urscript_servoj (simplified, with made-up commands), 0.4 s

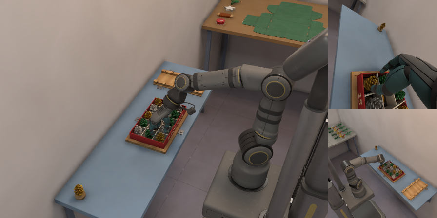R joints -25 -13 -29 125 31 45 -68, 403 50 70, 0 0 -100, 70 71 0, 22, tips 12 15 104, 12 63 106, 6 37 61. Torso joints 420. Base. Camera 13 876 966, 31 -69 -65, -91 -41 0
servoj([-0.4325, -0.2249, -0.5011, 2.1872, 0.5377, 0.7891, -1.1837])
rq_move(186)
set_thumb([0.012, 0.015, 0.104])
set_index([0.012, 0.063, 0.106])
set_middle([0.006, 0.037, 0.061])
set_torso([0.420])
set_base([0.000, 0.000, 0.0000])

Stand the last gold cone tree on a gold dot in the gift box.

servoj([-0.4947, -0.0907, -0.3135, 1.9690, 0.4570, 0.7555, -0.8350])
rq_move(183)
set_index([0.012, 0.064, 0.106])
set_middle([0.005, 0.037, 0.062])
set_base([0.000, 0.000, -0.0004])
